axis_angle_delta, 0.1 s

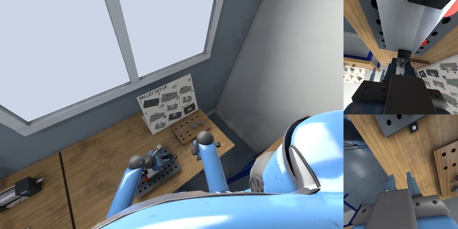R 319 -239 96, 0 0 -100, 100 5 0, 34. L 353 -54 93, 19 -62 -76, 96 30 0, 25. Base. Camera 100 -20 901, 55 -16 -82, -27 -96 0

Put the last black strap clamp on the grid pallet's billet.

right position: 0.0 0.0 0.0
left position: 0.0 0.0 -0.1; gripper: 4.0
base: 0.0 0.0 0.0
